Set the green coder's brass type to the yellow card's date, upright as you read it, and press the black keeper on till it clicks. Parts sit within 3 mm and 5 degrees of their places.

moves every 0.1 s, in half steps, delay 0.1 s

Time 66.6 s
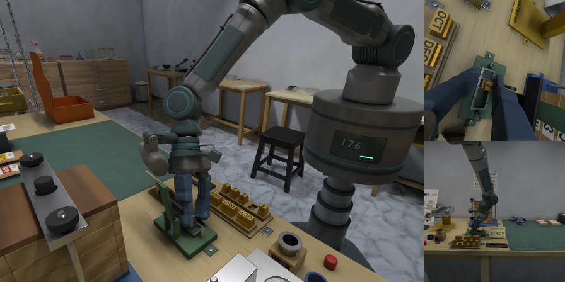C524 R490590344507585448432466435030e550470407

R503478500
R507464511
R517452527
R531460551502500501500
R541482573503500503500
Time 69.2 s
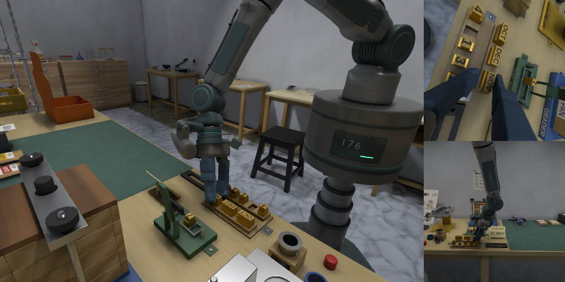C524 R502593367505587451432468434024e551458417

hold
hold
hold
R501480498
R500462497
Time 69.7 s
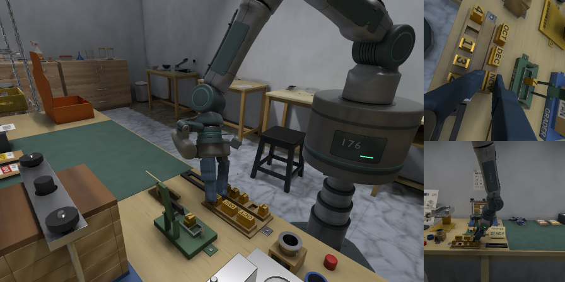C524 R503591367506587452432468434021e551457417

R492438494497500503500
R481430485495500503500
R455444466489500501500
R429468445483500502500
R416492435480500502500
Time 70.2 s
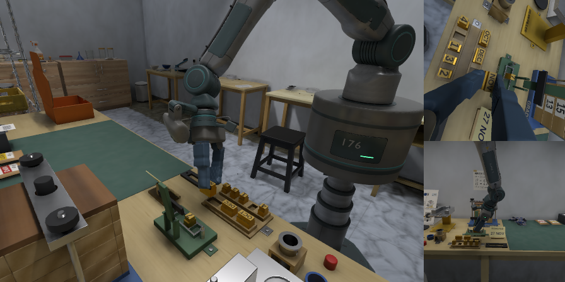C524 R494580361504584446432463437020e552455417

R426504438482500503500
R455518457488502503500
R483524476
R501518493
hold
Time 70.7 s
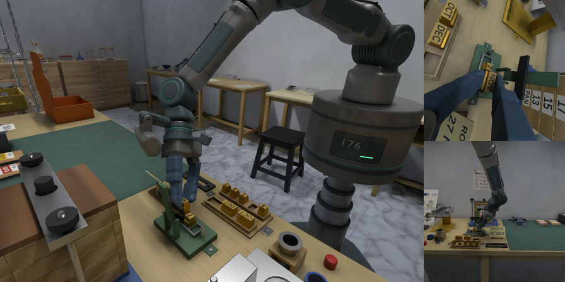C524 R483585351503579439432457440020e548468414

hold
hold
R503504500
R503510500
R504510501
R504504501
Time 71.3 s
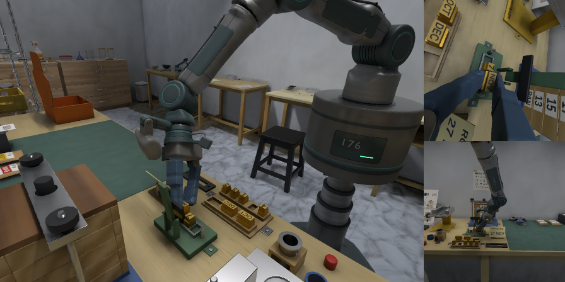C524 R483587351503579439432457440020e547469414

R504502505
R502500507
R502502504504500501500
R502504501510500500500
R501506498516500499500
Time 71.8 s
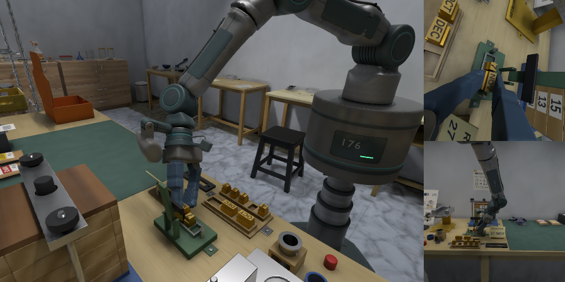C524 R484588351503580441432458440020e547470413

R501508498516500500500
R500506497513500500500
R501504498510500500500
hold
hold
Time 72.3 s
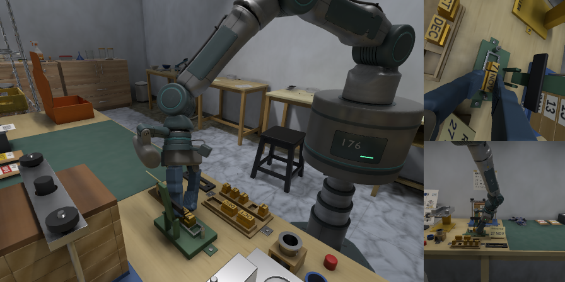C524 R484590351504587451432466435020e548471410

R500498500
R500498500500500500500
hold
hold
R500500500499500502510
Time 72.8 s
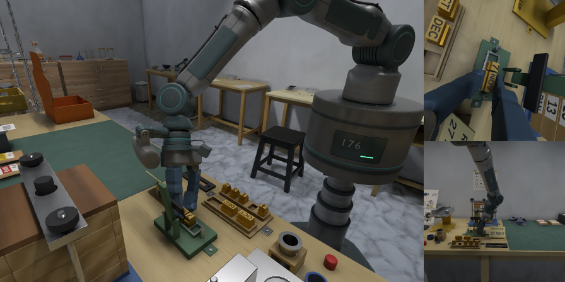C524 R484590351504587450431467435020e548471410

hold
hold
hold
R504494501
R504480501
R506468502
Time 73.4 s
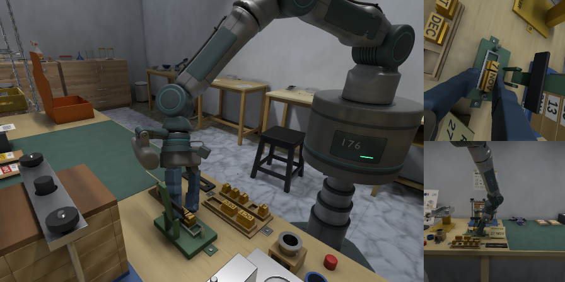C524 R483590350504587450432466435031e548471410

R519456515
R539454531
R561468552
R574488564501498498500
R582502570
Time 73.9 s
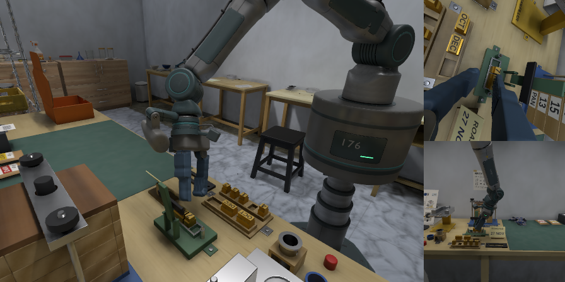C524 R494582360504587450432466435031e553456415

R582504571
R580508570
R571508562
R552514544
R530518524
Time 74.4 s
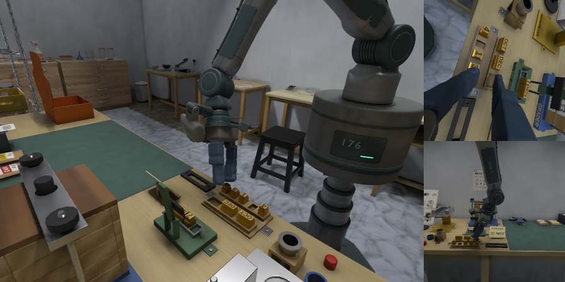C524 R510584375504587450432466435031e556446422

R514514508
R506504502501500498500
hold
hold
R503506503
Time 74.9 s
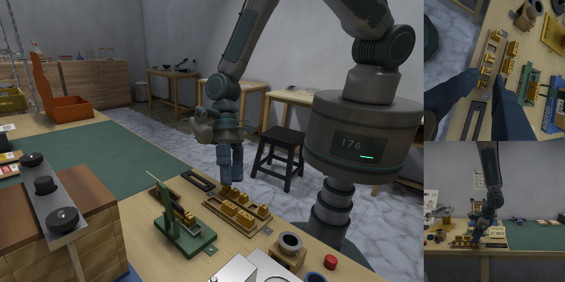C524 R513587377505587451432467435031e555447422

R503516503499500502500
R503522503
R503520503
R503516503
R503510500
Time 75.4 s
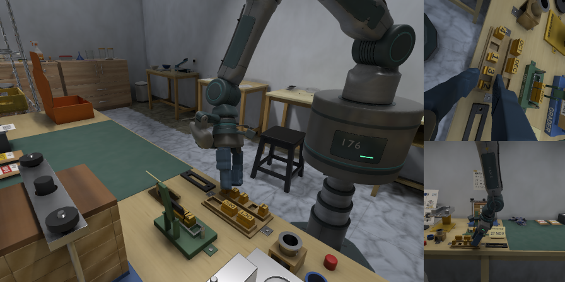C524 R513592377505587451432467435031e553451422

hold
R503498500
R503498503500500500469
hold
hold
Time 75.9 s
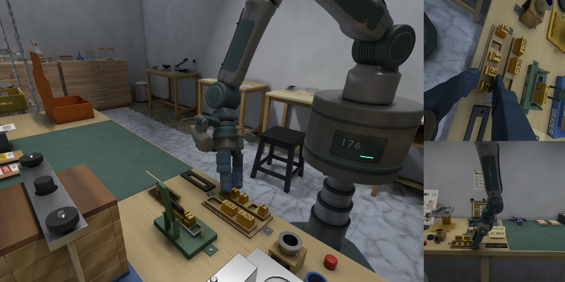C524 R513593377505587451432467435030e553452422

hold
hold
hold
R501496498
hold
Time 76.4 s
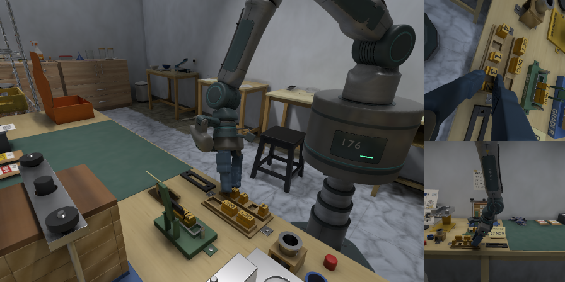C524 R513593377505587451432467435020e553452422

hold
R501482498
R501466498
R500446497
R496436489500500503500
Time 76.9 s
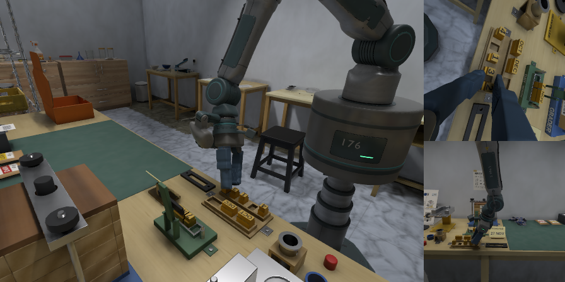C524 R513587377505587451432467435020e555448422

R483448461501500506500
R471468428500500510500
R461486408500500510500
R457492404498500512500
R456492404498500512500
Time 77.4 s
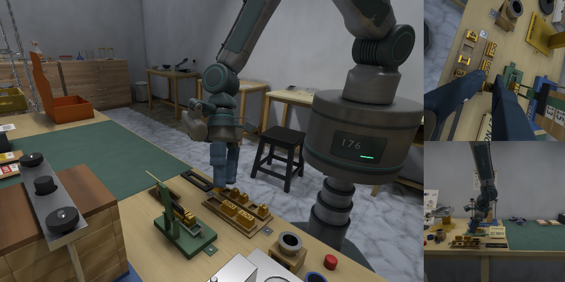C524 R505580359499587451434463435020e559447413

R458494405499500514500
R460502415500500513500
R464514429499500512500
R474522459
R485524486
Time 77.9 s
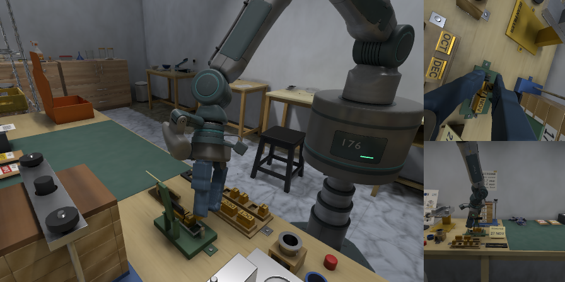C524 R495584339491587451438457434020e558456403

R496516502
hold
hold
hold
hold
R500504503
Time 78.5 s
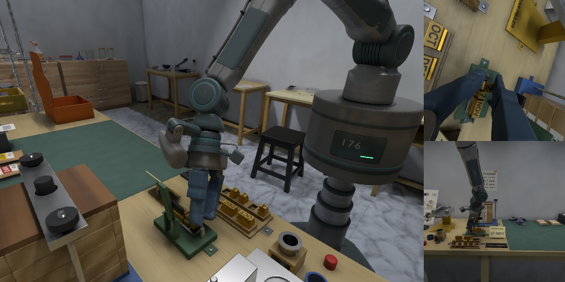C524 R494585340491586450438456435020e557458403

R500510503
R500512503
R502506501
R506502502
R509502502
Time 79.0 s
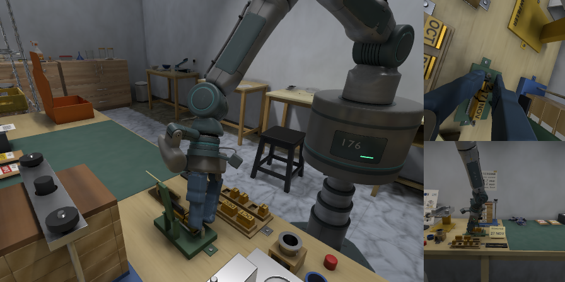C524 R494588340491586451438456435020e556460402

R507504500499500494500
R503504500500502490500
R498504499499500484500
R497504500499500484500
R497506500498500486500
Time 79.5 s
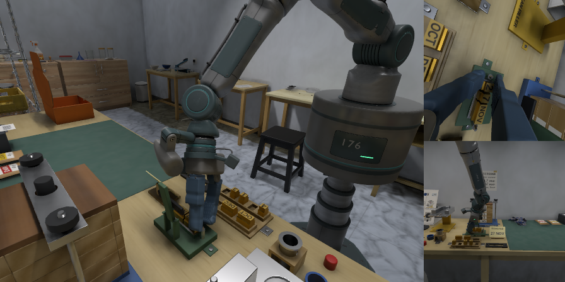C524 R494590340501587451433464435020e554465403

R497502500499500492500
R500500500499500494500
R500500500
R500500500499500502500
hold
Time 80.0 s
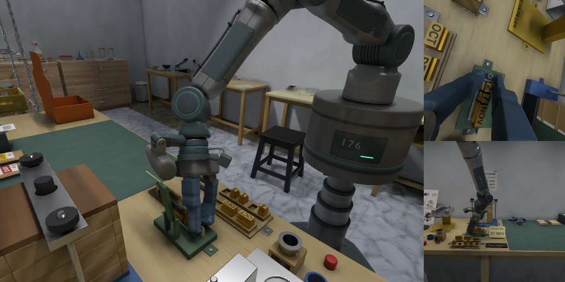C524 R494590340504587450432466435020e552467403

hold
R500500500500500503510
hold
hold
hold
R504494501
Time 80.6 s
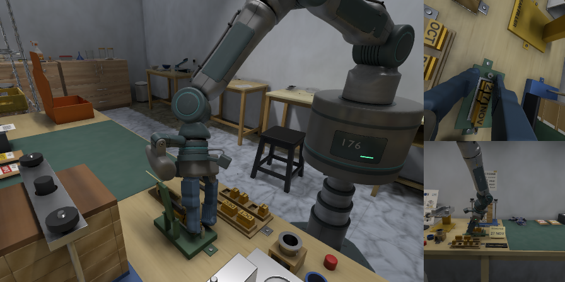C524 R493591340504587451432466435030e552467403

R504480501
R502466504500500500515
R500450523
R497446549500500497500
R494458580499498494500
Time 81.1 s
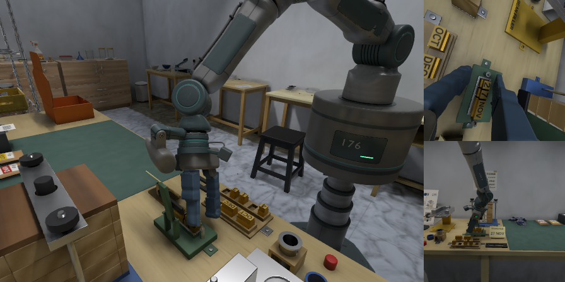C524 R493582344504587450432466435045e554460407

R493476602502498491500
R492490612502498488500
R492494610503498487500
R492498610504498485500
R492500609504498485500
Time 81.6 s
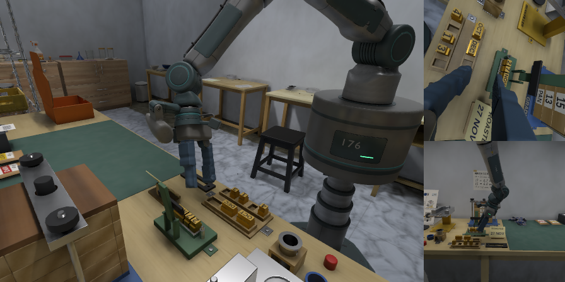C524 R490579368512587452430473434045e549458422

R493504610502500489500
R493510603501500493500
R498528578
R502546547501498498500
R505548518
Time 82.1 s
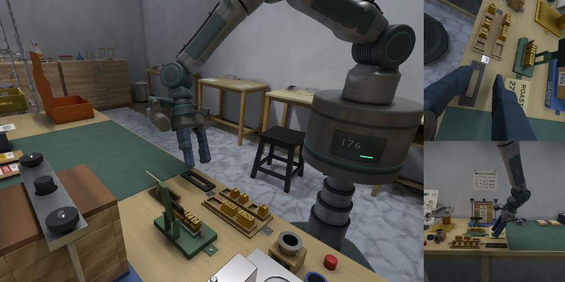C524 R488584392518586453429479433045e545463433

R504538504
R506518500
hold
R503496500
hold
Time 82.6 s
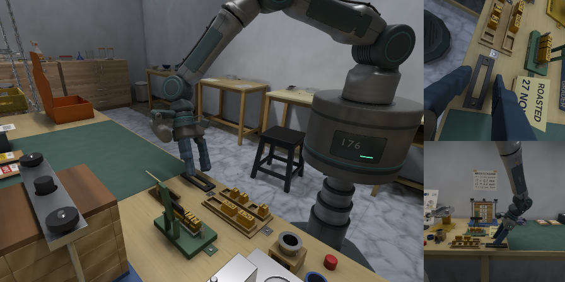C524 R489591393519586453429479433045e543467433

R503498500
R503506503
R504516504
R503522503
R503522503
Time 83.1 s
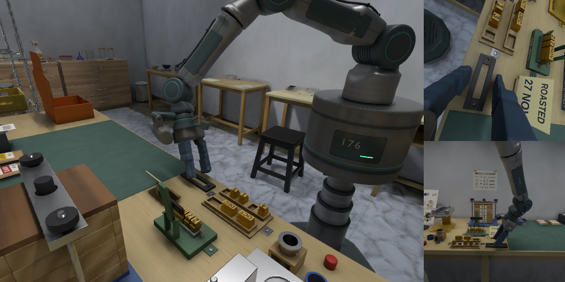C524 R489594394519586453429479433045e543469433

R501516501
R501508501
hold
R503502500
hold
R503502500499498501460
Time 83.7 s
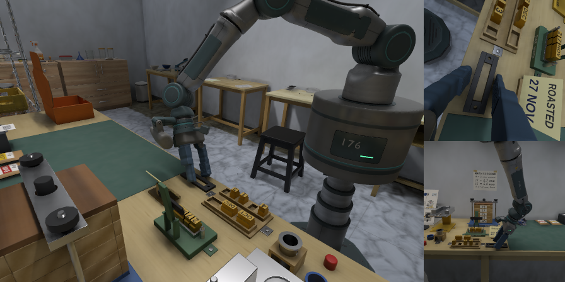C524 R489596394519586454429480433045e542471433

R503502500499498501460
R503502500499500501460
R500502500499500501460
R501500499499500501490
R501500499499500501490
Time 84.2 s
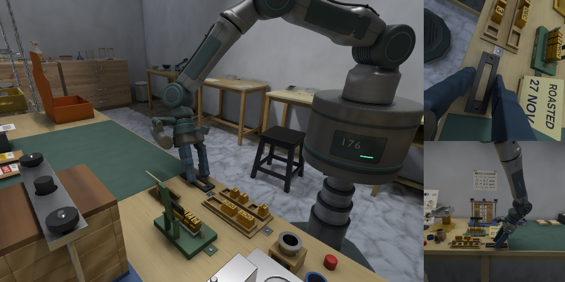C524 R489596394519586453429479432037e542471433

R503500500500500500490
hold
hold
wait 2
R503486500
R503470497
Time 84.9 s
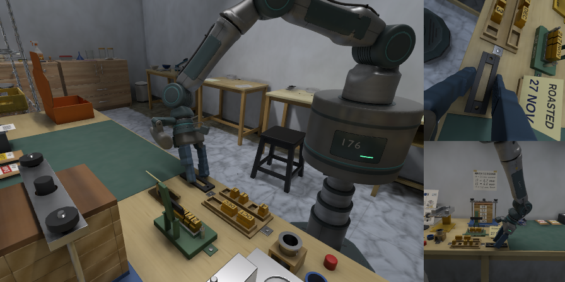C524 R489595394520586453429480432037e542471433

R501442487499500501500
R501424474497500503500
R503412455496500504500
R505414437493500507500
R505426422489500512500
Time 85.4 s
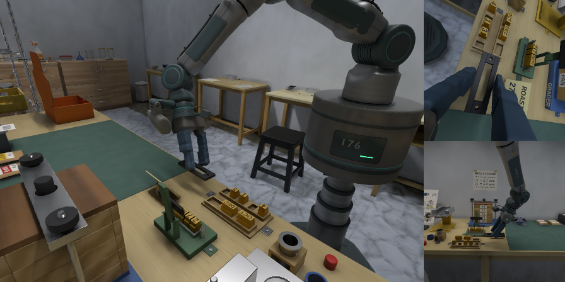C524 R489579385516586451430476433037e548458430

R503442412485500516500
R502468401480500520500
R502486393478500523500
R503504395482500518500
R502512402487500512500
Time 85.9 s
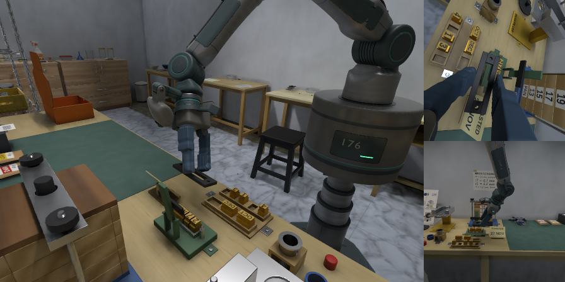C524 R489572360503579439436455438037e552453420

R496526424492500506500
R492536447
R491538470
R494530482
R499514492
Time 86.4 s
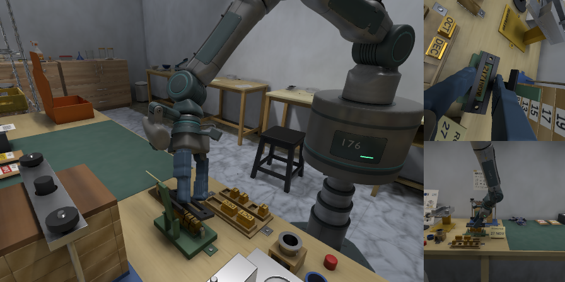C524 R487580347502577437437452439037e550462413

R503504497
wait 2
R502496501
R502498501
R502502501
R502508501
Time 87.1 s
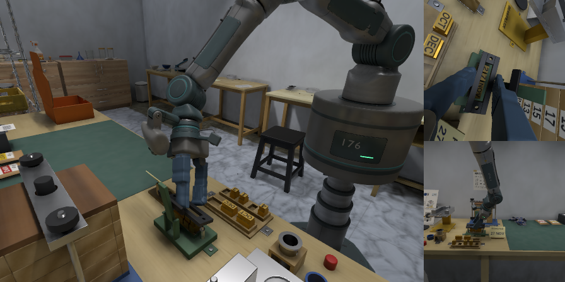C524 R487581346501577437437452440037e550464412

R502508501
R502508501
R500504500503500497500
R497502497505500494500
R498500496511500486500
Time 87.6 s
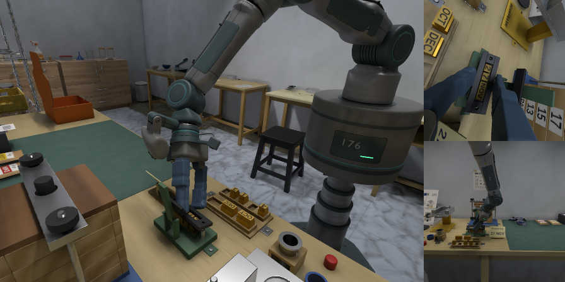C524 R487584346503578438436454439037e549466412

R498502496517500483500
R500506497520500480500
R498506499518500482500
R500508500516500485500
R500508500512500489500
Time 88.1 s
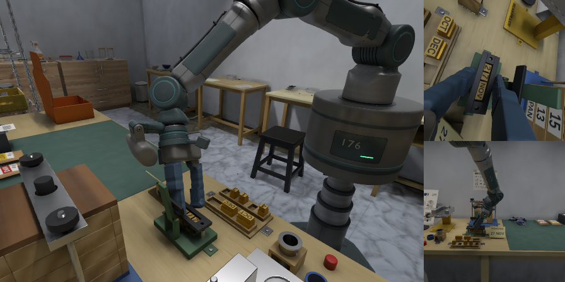C524 R486585345516585450430474434037e548475408

hold
hold
hold
R501502501
R500508500
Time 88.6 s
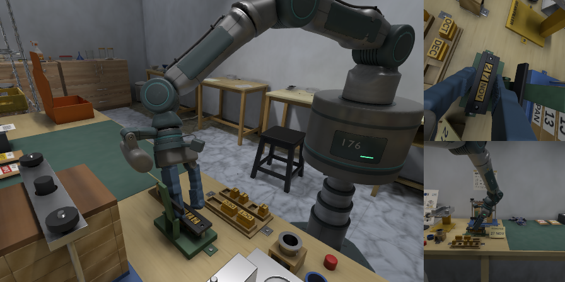C524 R486586345519586453429479433037e547478408

R500516503
R500522503
R501528501
R499532501
R499534501
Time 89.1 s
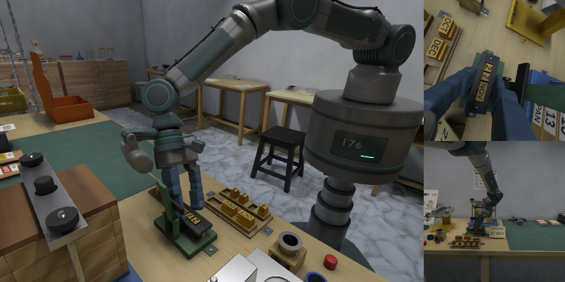C524 R486587345519586453429479433037e547480407

hold
hold
R499518501
R500504503
R500498503
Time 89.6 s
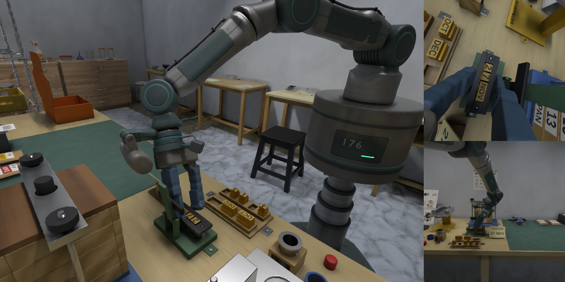C524 R486587345520586453428480433037e547480408

R500492503
hold
hold
R499492501500498503513
hold
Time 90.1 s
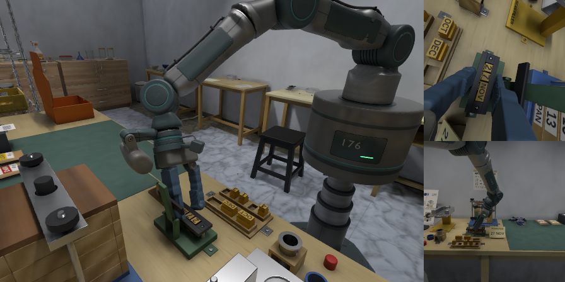C524 R486587345520586453428480433037e547478408

hold
hold
R504494501
R506484503
R509470505
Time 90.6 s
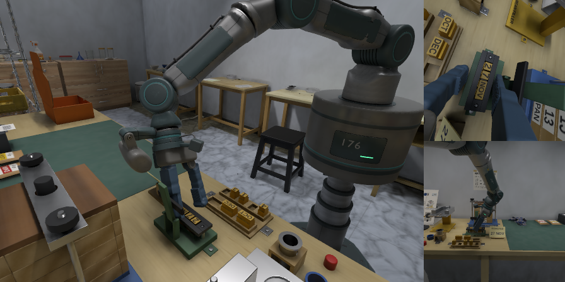C524 R486585346519586453429479433051e547477408

R518448513
R530432524
R536420532
R537424533
R528442525
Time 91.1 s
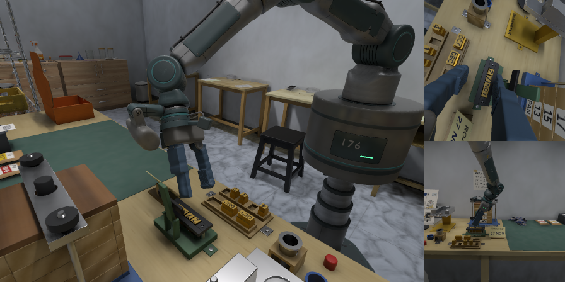C524 R492570351518586453429479433051e553458412

R518462516
R509482508
R506492503
hold
hold
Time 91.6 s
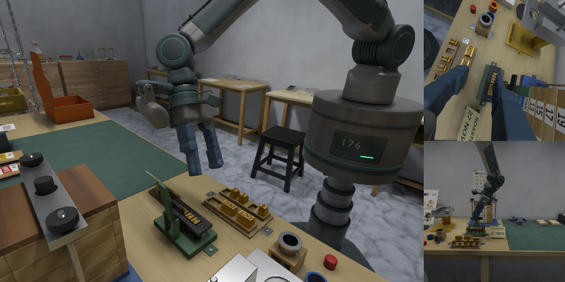C524 R494565353519586453429479433051e554454413

hold
hold
hold
hold
hold
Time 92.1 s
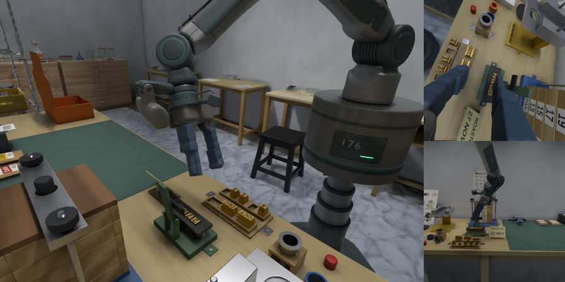C524 R494565353519586453429479432051e554454413

hold
hold
hold
hold
hold
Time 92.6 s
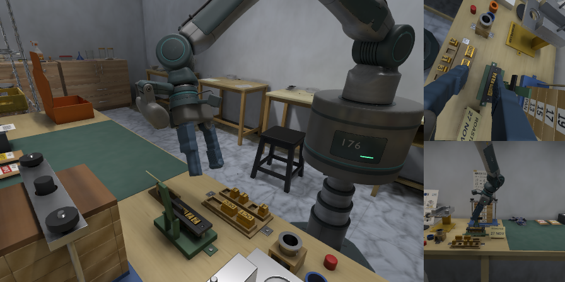C524 R494565353519586453429479432051e554454413

done
